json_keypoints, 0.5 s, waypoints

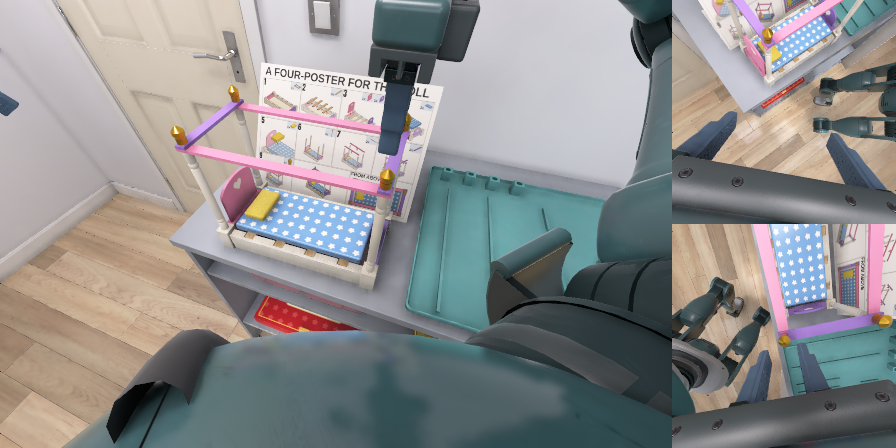R 307 -208 340, 1 1 -100, 72 -69 0, 32. L 488 179 352, -3 -44 -90, -100 7 0, 110. Base. Head -27 49. Camera 100 -35 493, 58 -29 -76, -45 -89 0
{"right": {"points": [305.7, -209.0, 459.7, 288.1, -190.0, 339.7, 325.8, -226.4, 339.8]}, "left": {"points": [491.4, 232.5, 459.9, 422.9, 183.4, 352.5, 552.7, 174.9, 352.4]}, "base": [0.0, 0.0, 0.000], "head": [-0.466, 0.862]}

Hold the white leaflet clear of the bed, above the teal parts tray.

{"right": {"points": [304.4, -209.3, 460.0, 287.0, -190.2, 339.9, 324.6, -226.6, 340.1]}, "left": {"points": [490.0, 232.4, 460.6, 421.8, 183.3, 353.1, 551.5, 174.9, 353.2]}, "base": [-34.8, -34.4, 0.201], "head": [-0.464, 0.862]}
